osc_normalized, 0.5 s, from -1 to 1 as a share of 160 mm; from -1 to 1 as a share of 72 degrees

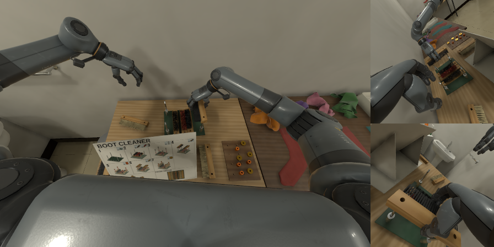R 559 -37 171, 1 1 -100, -17 98 1, 59, tips 17 6 124, 27 82 125, 6 82 124, -14 43 56. L 543 281 340, 0 0 -100, -18 98 0, 44, tips 17 -16 123, 26 -77 125, 6 -77 124, -13 -40 66. Base. Head 4 60. Camera 117 5 741, 50 3 -87, 7 -100 0

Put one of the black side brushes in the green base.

[0.004, 0.000, -0.110, 0.000, 0.000, 0.000, 0.07, 0.000, 0.000, 0.000, 0.000, 0.000, 0.000, 0.000, 0.000, 0.000, 0.000, 0.000, 0.000, 0.000, 0.000, 0.000, 0.000, 0.000, 0.000, 0.08, 0.000, 0.000, 0.000, 0.000, 0.000, 0.000, 0.000, 0.000, 0.000, 0.000, 0.000, 0.000, 0.000, 0.000, 0.000, 0.000, 0.000]
